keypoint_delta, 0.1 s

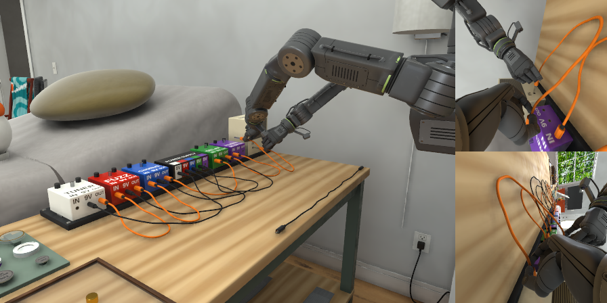R 152 333 1317, -50 78 38, -61 0 -79, 0, tips 14 31 91, 16 46 92, 6 37 56, -8 35 50, -18 34 45. L 71 275 1242, -51 76 39, -61 0 -79, 0, tips 15 -31 91, 16 -46 92, 5 -36 56, -8 -34 50, -18 -34 46. Base. Camera 1135, 0 25 97, 100 1 0

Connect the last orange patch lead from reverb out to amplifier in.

R496499502503502498503502498t500503499i501496498m500500500r500500500l499500500 L500500500500500500500500500t500497498i501503498m500499500r500500500l500500500 B500500500
